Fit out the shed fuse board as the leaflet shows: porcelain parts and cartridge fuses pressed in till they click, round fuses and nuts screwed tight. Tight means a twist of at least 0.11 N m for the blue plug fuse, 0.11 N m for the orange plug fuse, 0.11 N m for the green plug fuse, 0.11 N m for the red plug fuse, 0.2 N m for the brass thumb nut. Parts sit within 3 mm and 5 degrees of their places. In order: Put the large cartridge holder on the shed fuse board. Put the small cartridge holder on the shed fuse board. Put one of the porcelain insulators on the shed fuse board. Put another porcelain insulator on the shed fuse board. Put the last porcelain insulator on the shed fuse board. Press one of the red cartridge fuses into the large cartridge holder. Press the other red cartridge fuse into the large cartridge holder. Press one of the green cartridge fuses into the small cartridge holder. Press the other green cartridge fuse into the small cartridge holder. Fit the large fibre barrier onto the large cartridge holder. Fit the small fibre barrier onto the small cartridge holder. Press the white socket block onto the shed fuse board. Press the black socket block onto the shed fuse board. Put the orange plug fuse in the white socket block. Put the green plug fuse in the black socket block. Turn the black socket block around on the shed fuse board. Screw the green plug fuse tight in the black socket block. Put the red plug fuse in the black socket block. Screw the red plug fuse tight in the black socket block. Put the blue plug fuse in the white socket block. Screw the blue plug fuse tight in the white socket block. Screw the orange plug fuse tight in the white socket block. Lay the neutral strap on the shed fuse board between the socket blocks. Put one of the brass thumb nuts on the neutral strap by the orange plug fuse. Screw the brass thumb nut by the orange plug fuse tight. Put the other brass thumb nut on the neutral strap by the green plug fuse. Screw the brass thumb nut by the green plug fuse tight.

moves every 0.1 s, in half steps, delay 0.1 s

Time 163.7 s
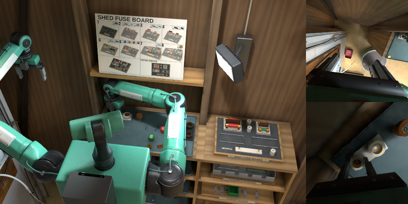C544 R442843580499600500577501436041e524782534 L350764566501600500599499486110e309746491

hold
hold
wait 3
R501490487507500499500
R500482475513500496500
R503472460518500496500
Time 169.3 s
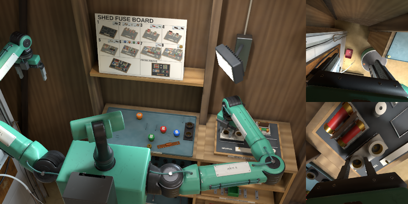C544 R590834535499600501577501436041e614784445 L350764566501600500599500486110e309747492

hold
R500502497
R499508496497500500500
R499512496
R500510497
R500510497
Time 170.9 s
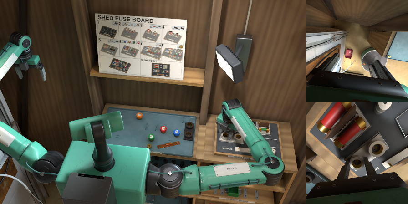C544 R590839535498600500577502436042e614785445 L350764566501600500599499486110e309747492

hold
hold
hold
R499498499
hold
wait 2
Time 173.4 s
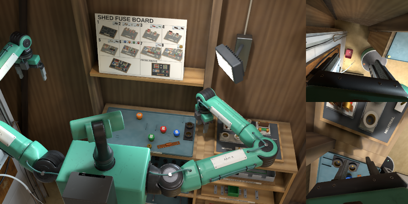C544 R557827539500600500532500405052e610778461 L350764566501600500599499486110e309746492

R435532506501528501500
R455532503501522501500
R473528502500516500500
R489518500
hold
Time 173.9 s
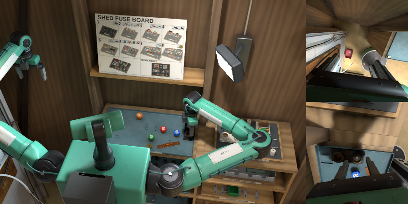C544 R544835541500600500511500401052e607778472 L350764566501600500599499486110e309746491

R500500497
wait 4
R501500499
hold
hold
R501498499
hold
R500502497
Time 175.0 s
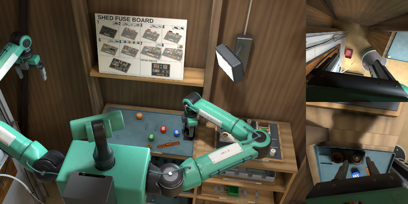C544 R544835541500600500511500401052e607779472 L350764566501600500599499486110e308746491

R496510499501502501500
R494520497501504501500
R496526499
R499528499503502500500
R500526497
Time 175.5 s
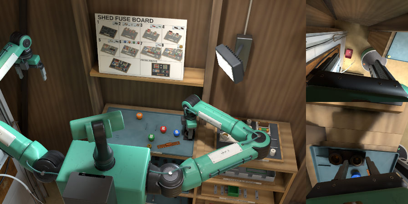C544 R543840541499600500510500400052e607780473 L350764566501600500599499486110e308746491

R501518496
R500506497500500500500
hold
R499498499500500500460
R500498500500500500460
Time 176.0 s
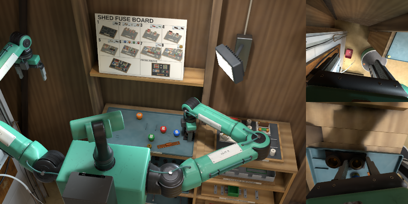C544 R543843541500600501509501400052e607782472 L350764566501600500599499486110e309746491

R501498499500500500460
R501500499500500500490
R500500497500500500490
R500498497500500500490
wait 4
R500484500
R500470497500502500500
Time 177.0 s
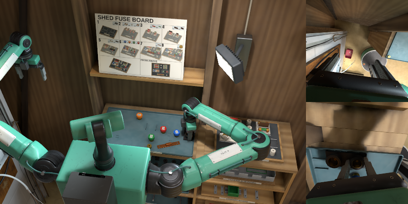C544 R543843541500600501509501400040e607782472 L350764566501600500599499486110e308746491

R501456493500510500500
R507450487500518500500
R521442484500526500500e508476474
R538438481500532500500
R555448481500534500500
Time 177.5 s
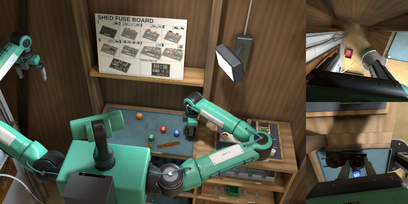C544 R546831538499600501494501400040e608778469 L350764566501600500599499486110e308747491

R565462483500534500500
R573476483500534500500
R581486484500536500500
R597494484501542499500
R612496484501548499500
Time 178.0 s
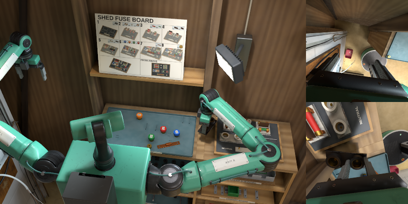C544 R564824534499600501463500407040e612779456 L350764566501600500599499486110e309747492

R619496482500552500500
R622498482500552500500
R623498484500552497500
R622498485500552497500
R620498487499552499500
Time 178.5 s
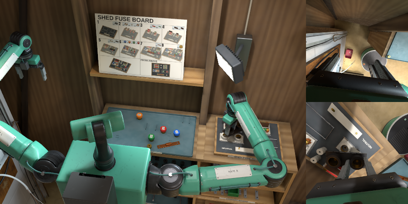C544 R596824531499600501425500434040e614783440 L350764566501600500599499486110e309747492

R620502487500552500500
R614508487501550499500e499498487
R605518488500548497500
R582530491500540497500
R558542495500534497500
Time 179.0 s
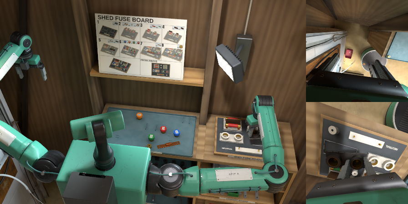C544 R626827527498600501403499474040e615784435 L350764566501600500599500486110e308746492

R531540500500524497500
R513532501501516499500
R503516500501508499500
hold
hold
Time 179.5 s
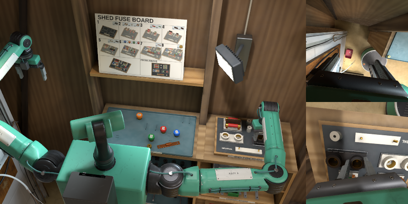C544 R632835527499600501400499491040e615785435 L350764566501600500599500486110e308746492

hold
hold
R497496500
R494496500
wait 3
R500502497499502499500
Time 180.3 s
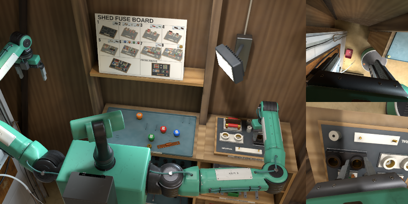C544 R631835528499600501400499490040e615785435 L350764566501600500599500486110e308746492

R501506499
R500510500
R499510499501500499500
R499512499
R500514497501500501500
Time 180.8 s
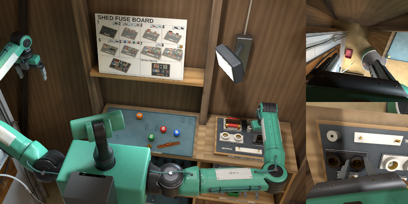C544 R632838528500600501400500491040e615786436 L350764566501600500599500486110e308746492

R499518499501500504500
R500524497500500506500
R500526497
R500522497
R500512497499500501500
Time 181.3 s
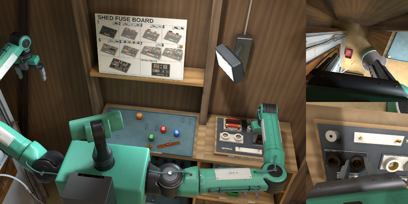C544 R631839528499600502400499491040e615786436 L350764565501600500599499486110e308746492

R500502497499500499500
R500500497
hold
hold
hold
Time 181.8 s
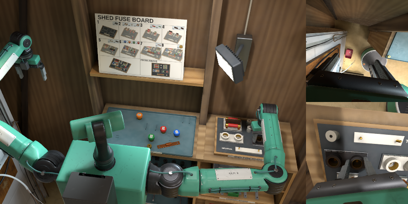C544 R631839528499600502400499491040e615786435 L350764566501600500599500486110e309746492

R500500497499500499510
R500500497499500499509
hold
hold
hold
R499496499
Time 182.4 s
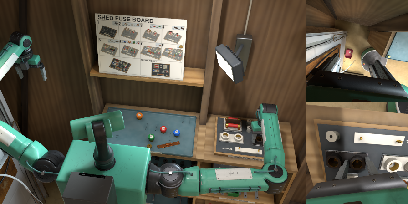C544 R632839528500600501400500491049e615786435 L350764566501600500599500486110e308746492

R499492499
R499476499
R494460497500498500500
R469446497500488500500
R438442498500476500497
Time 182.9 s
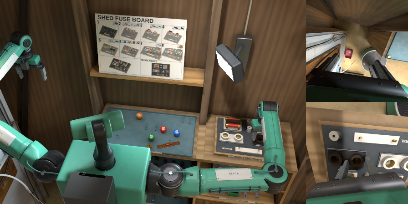C544 R631834528500600501401500490049e615786435 L350764566501600500599500486110e308746492

R402456505501466499500
R378476512501462499500
R370492518500462500500e497490523
R367500521501462501500e497484531
R370502523503462500500
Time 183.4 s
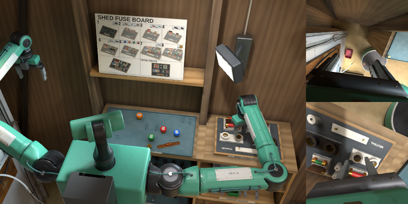C544 R603826530501600502408502460046e615784437 L350764566501600500599500486110e308746492

R373502523503464500500
R391502522503468500500
R410502520501474501500
R418502520501476501500
R420502522500476500500
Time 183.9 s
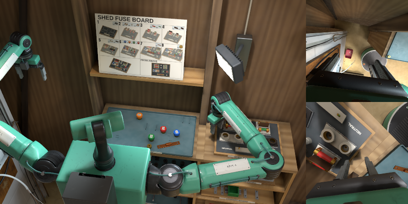C544 R575827536501600504424503436046e613781448 L350764566501600500599499486110e309747492

R410502526501474499500
R403504530501472499500e478480579
R405504530503472500500e475480577
R414502527503476500500e474486572
R421504526503478500500e474488567
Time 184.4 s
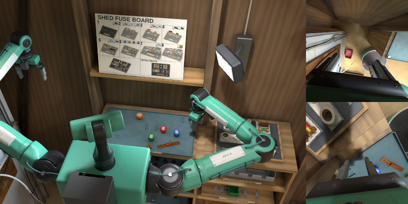C544 R551828544501600506441505419046e609777466 L350764566501600500599499486110e309747492

R424504526504478499500
R425504527506478500500
R427506526507478499500
R428506527507478499500
R428506527507478499500
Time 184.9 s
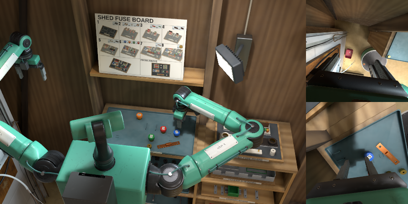C544 R531830551502599510459510409046e601775483 L350764566501600500599499486110e309747491

R429508529508480497500
R431510530508480497500e457492558
R432510532508480497500
R432512532510480496500
R434514533510480496500
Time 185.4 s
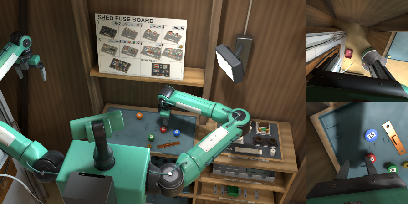C544 R512832560502599517477517404046e591773498 L350764566501600500599499486110e309747491

R434516536507480496500
R434520536504480496500
R435520537503480497500
R437518536499480499500
R441514531496482499500
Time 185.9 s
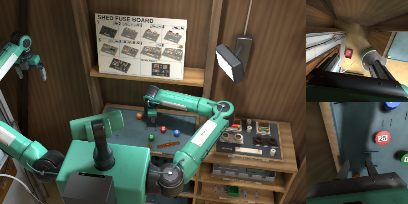C544 R495838569502598521495521402046e577775512 L350764566501600500599499486110e309747491

R451508524493486499500
R463502517492490500500
R480500509493494501500
hold
hold
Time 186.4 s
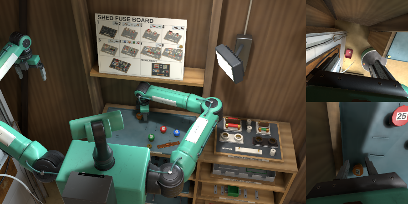C544 R484840575501599515505515401046e565777520 L350764566501600500599499486110e309747491

hold
hold
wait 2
R504500499
hold
R503498497
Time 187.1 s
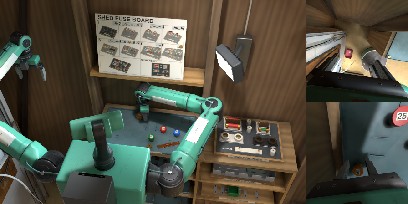C544 R485840575501599515505515401046e565777520 L350764566501600500599499486110e309747491

hold
hold
R496496499496500501500
R489494500492498503500
R476494499487498501500e469498517
R467496499484498502500e458500523
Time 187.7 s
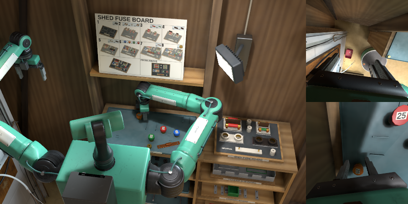C544 R484839575500599512505512401046e564778521 L350764566501600500599499486110e308747491

R466496497484498502500e459502521
R475500497487498501500
R486506497
R497512497
R501508499
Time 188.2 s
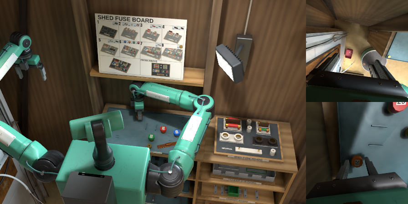C544 R476839575499600500507500400046e556778525 L350764566501600500599499486110e308746491

hold
hold
R503498497500500500460
R503498497500500500460
R501498499500500500460
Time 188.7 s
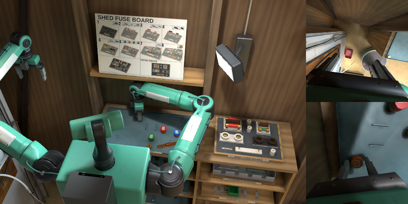C544 R476841575499600501507501400045e556778525 L350764566501600500599499486110e308746491

R501498499500500500490
R501498499500500500490
R503498497500500500490
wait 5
R499492490506500500500
R500486480513498499500
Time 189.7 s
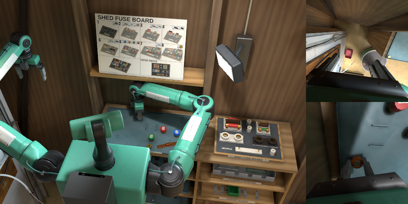C544 R477841575499600500507500400033e556778525 L350764566501600500599499486110e308746491

R500480466523494497500
R504476456525490497500
R518464450517488497500
R535452450507486496500
R551456454500484497500
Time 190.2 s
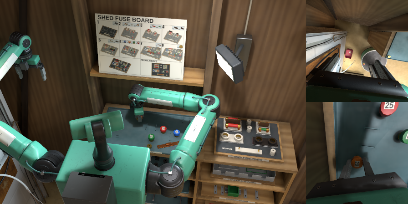C544 R478835566501599517513517402033e563773521 L350764566501600500599499486110e308746491

R561464461494484497500
R566474467490486499500
R569482470490486499500
R573488471492486500500
R575490473493486499500e553500452
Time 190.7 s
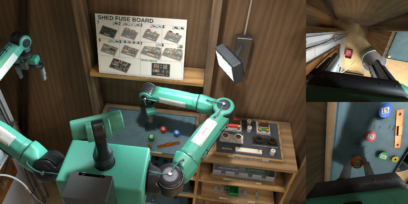C544 R493827557501599513527512404033e577770510 L350764566501600500599499486110e308746491

R575492476493486499500e548498452
R573494477493486499500
R575494478493486499500
R575492478494486500500
R576492480494486500500
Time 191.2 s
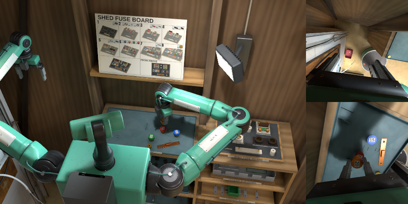C544 R512825551500600507539507408033e591771497 L350764566501600500599499486110e309747491

R578494478496486499500
R576494480497486500500
R575494481497486500500
R576494483497486500500e529502445
R576494483499486499500e527506448
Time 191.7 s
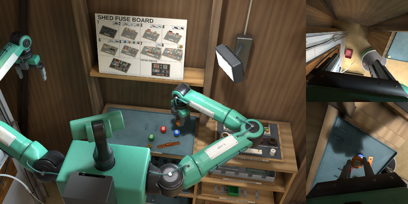C544 R532824546499600504551504414033e602775482 L350764566501600500599499486110e309747491

R575494481499486499500e527508445
R575496481499486499500
R576494483499486499500
R582494483499486499500
R597496478497482500500
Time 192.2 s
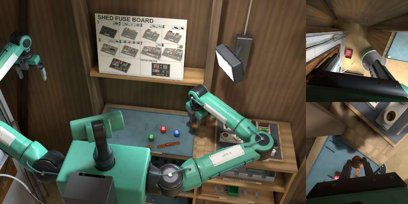C544 R552823542499600502562502421033e609777467 L350764566501600500599499486110e309747492

R612496475497478500500
R623494472499476499500
R626494472500476497500
R623498472500476497500e510510439
R616502477500478500500e505504452
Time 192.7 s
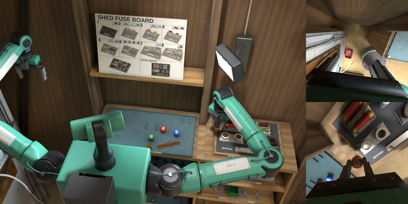C544 R581822536499600501576501435033e613782449 L350764566501600500599499486110e309747492

R599508480500480500500
R581516484501482499500
R551524491500486497500
R528526497500492497500
R510516501
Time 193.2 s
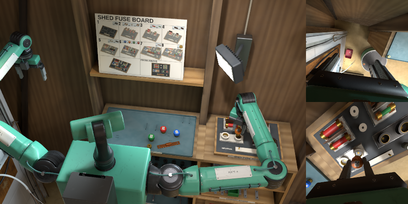C544 R605826532499600501586502449033e614784439 L350764566501600500599500486110e309747492

R503506500500498500500
hold
hold
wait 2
R497496497
R496496499
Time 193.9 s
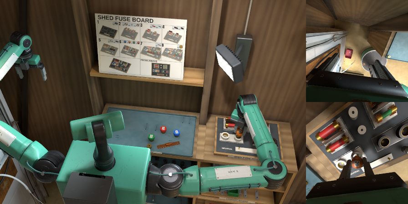C544 R606828532499600501587501451033e614784439 L350764566501600500599500486110e309747492

hold
R499498499
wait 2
R501508499
R500516500503500500500
R500516500
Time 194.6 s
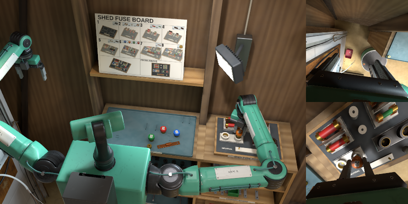C544 R606829532499600501587501451033e614784439 L350764566501600500599499486110e309747492

R500512497
R500510497
R499508499
hold
hold
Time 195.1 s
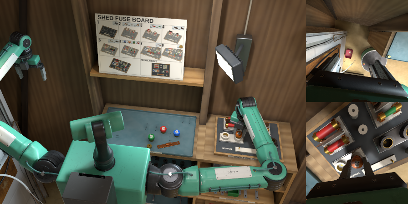C544 R606832532499600502587502451033e614785438 L350764566501600500599499486110e309746492

R500506497499546501500
R500506497499592501500
R500506497499614501500
R500506497500616503500
R499506499500616503500
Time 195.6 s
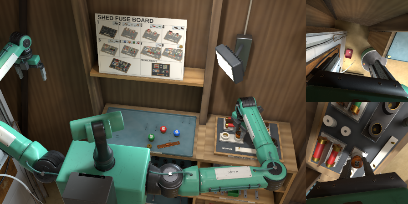C544 R606832532500600502542502409033e614785439 L350764566501600500599499486110e309747492

R499506499500616503500e499498501
R499506499501614501500
R500506500501614501500
R500506500500616503500
R500506500501616501500
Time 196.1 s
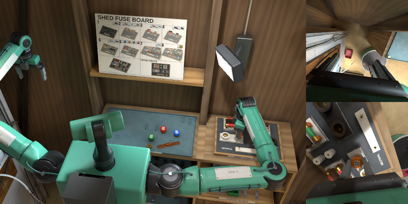C544 R606832532500600501444501417033e614785439 L350764566501600500599499486110e309746492

R500504500501616501500e499498499
R500504500501616501500
R500504500501614501500
R500504500501614501500
R500504500501616501500
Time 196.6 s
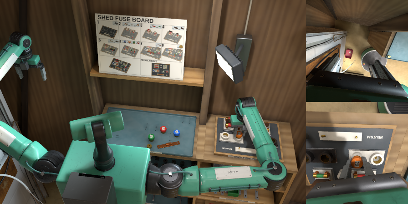C544 R606832532500600501400500506033e614785439 L350764566501600500599499486110e309746492

R500504500501616501500e499496501
R500504500503616503500
R500504500503616503500
R500504500503614503500
R500504500500616503500
